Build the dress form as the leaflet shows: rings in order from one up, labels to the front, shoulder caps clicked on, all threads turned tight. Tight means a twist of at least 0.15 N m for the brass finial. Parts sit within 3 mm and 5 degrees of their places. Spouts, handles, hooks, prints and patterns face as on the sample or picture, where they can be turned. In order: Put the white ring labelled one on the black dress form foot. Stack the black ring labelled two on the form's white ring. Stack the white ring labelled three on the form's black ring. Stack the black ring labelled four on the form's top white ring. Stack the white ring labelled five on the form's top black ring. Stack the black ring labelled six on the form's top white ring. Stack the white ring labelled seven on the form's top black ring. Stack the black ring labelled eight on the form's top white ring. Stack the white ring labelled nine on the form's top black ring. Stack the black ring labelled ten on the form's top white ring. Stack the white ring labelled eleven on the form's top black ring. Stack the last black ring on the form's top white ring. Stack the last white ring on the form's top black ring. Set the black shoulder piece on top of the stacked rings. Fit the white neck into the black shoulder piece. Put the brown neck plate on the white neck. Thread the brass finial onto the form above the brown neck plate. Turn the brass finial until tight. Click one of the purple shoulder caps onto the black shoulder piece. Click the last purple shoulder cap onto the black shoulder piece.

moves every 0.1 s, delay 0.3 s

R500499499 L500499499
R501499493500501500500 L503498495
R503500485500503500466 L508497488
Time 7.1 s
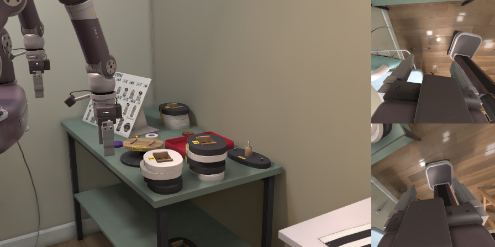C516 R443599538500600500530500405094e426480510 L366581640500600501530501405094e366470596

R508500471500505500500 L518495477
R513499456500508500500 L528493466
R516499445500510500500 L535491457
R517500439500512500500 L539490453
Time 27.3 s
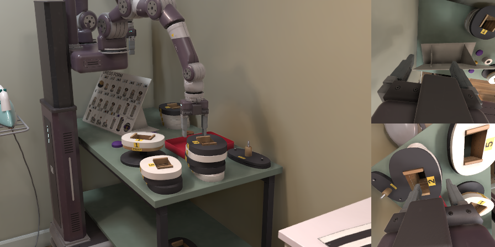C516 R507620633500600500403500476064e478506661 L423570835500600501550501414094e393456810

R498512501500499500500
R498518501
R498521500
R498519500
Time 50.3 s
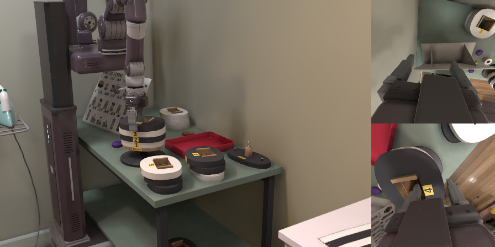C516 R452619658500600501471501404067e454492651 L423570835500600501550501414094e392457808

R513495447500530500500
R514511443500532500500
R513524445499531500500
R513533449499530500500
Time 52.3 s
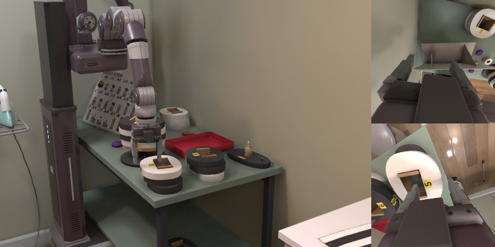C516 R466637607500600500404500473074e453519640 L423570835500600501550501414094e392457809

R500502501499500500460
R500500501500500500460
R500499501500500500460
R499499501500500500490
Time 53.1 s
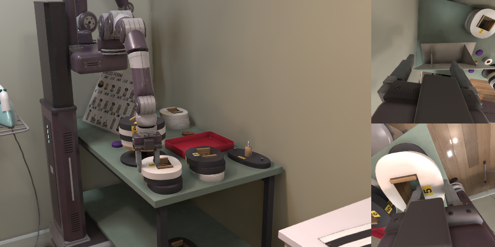C516 R466643607500600500404500473051e453526640 L423570835500600501550501414094e392457809

R496453508500495500500
R495444512500493500500
R493442517501490500500
R490447526501484500500
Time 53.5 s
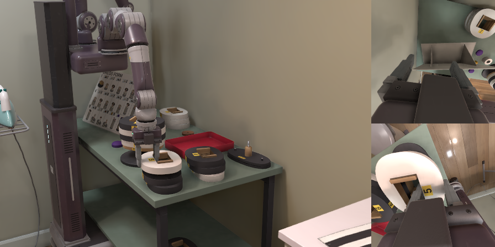C516 R466636608500600500404500472051e453518640 L423570835500600501550501414094e392457809

R487456536501478500500
R485471548501472501500
R484484556501468501500
R484492560501466500500
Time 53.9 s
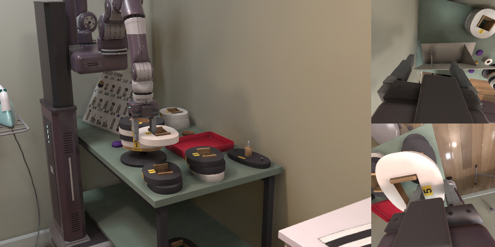C516 R463614615500600499410500457051e450495646 L423570835500600501550501414094e392457809

R485494559501467500500
R488495552501472501500
R491496544501477501500e506492507 Le500501500
R494497533500483500500
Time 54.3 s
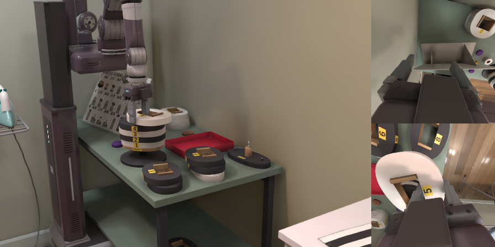C516 R456605636500600499437500423051e448481654 L423570835500600501550501414094e392457808

R496498522500489500500
R497499511501494500500
hold
R499499501
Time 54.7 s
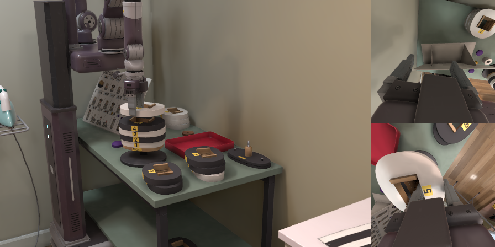C516 R452604655500600499467499406051e450477659 L423570835500600501550501414094e392457808

hold
R500500501
R500506501
R500513501
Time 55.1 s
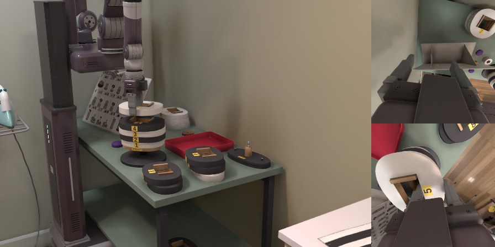C516 R451604657500600500472500404051e450477659 L423570835500600501550501414094e392457808

R500517501
R500518501
R500515500
R499511501
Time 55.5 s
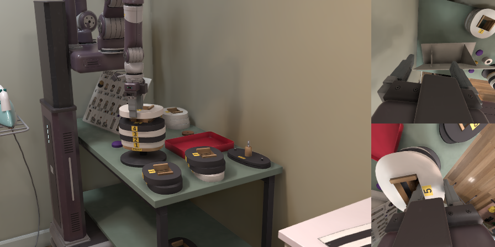C516 R452608657500600500471500404051e451480657 L423570835500600500550501414094e392457808

R499505501
hold
hold
hold
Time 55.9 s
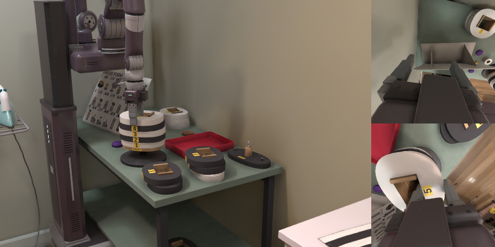C516 R452614657500600500471500404051e453487654 L423570835500600501550501414094e392457808

R500500501500501499518
hold
hold
R499500501500500500500
R499495501
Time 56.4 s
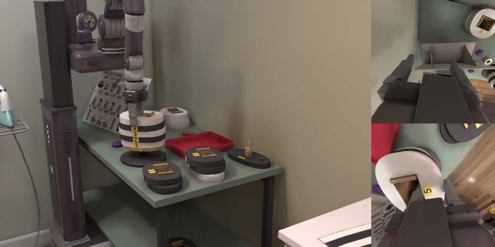C516 R452614657500600500471500404051e453487654 L423570835500600501550501414094e392457808

R499486501
R506477498500503500500
R516472493500509500500
R530476487500516500503
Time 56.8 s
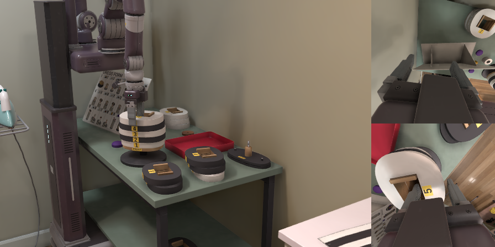C516 R452614657500600500471500404069e453487654 L423570835500600501550501414094e392457808

R544487480500524500500
R552500476500529500500
R554510475500530500500
R552520476500528499500
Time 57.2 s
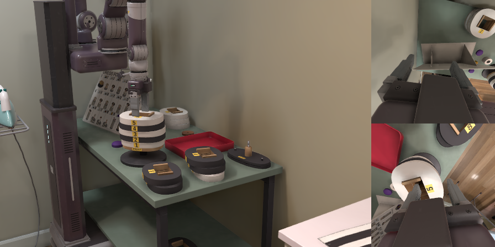C516 R458604654500600500459500409070e454477661 L423570835500600501550501414094e392457808

R548530478500526499500
R543537481500524499500
R540540482500522499500
R535539484499520499500
